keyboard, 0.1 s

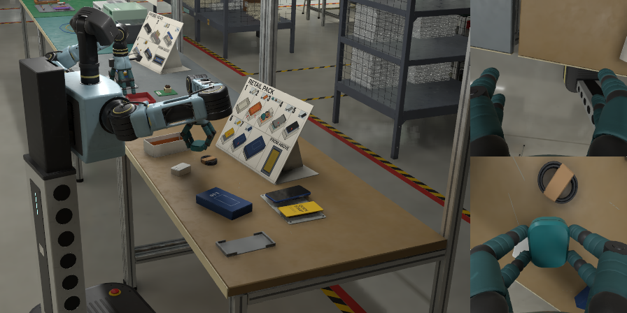R -120 865 2240, 1 100 0, 96 -1 -28, 43, tips 19 -29 131, 19 30 131, -19 30 131, -19 -30 131. L -443 765 2595, 0 100 0, 55 0 -84, 112, tips 19 66 131, 19 -66 131, -19 -66 131, -19 66 131. Base. Camera 962, 0 38 93, 100 -1 0

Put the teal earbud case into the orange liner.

R> a17 w21 q6 x15
